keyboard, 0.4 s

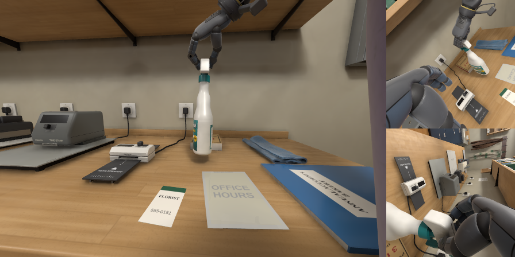R 33 -130 396, 2 77 63, -100 -1 4, 18, tips 17 24 106, 26 57 107, 7 57 107. L -195 -208 174, 0 100 0, -35 0 -94, 83, tips 17 11 104, 26 -92 107, 7 -92 107. Head -40 9. Camera 162, 0 15 99, 100 0 0

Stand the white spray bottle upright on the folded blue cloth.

R> d76 r3 w9 x15
